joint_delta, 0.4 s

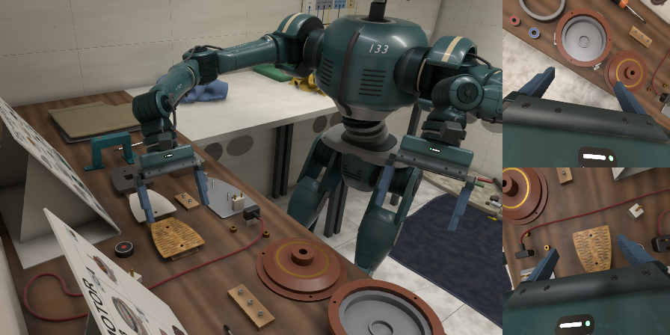R joints 83 21 -85 52 -75 67 -47, 640 -80 87, 14 48 -87, 96 -28 0, 109. L joints 86 75 -76 126 -110 82 57, 451 316 174, 49 5 -87, 10 -99 0, 110. Torso joints 354. Base. Camera 1079 460 558, -68 -55 -48, -64 76 4

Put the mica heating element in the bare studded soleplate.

R473452501424500485456497 B500500500
